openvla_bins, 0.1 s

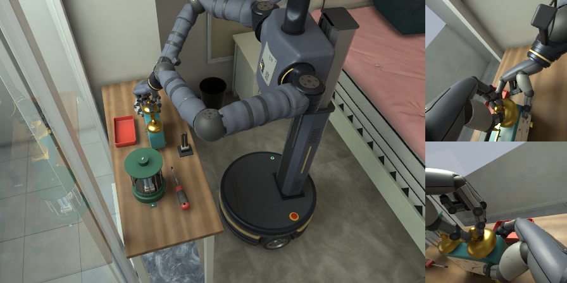R -254 -124 1455, 25 95 -19, -96 21 -19, 52, tips 15 13 124, 24 80 125, 6 80 125, -10 43 56, -22 42 51. L -248 -155 1396, -1 65 76, 88 36 -30, 9, tips 16 -35 124, 24 -59 125, 7 -59 125, -10 -41 57, -21 -41 52. Base. Camera 1124, 1 -64 -77

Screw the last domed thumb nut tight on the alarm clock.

128 128 128 128 128 128 100 128 128 128 128 128 128 128 128 128 128 128 128 128 128 128 127 127 128 128 137 138 0 128 128 128 128 128 128 128 128 128 128 128 128 128 128 128 128 128 128
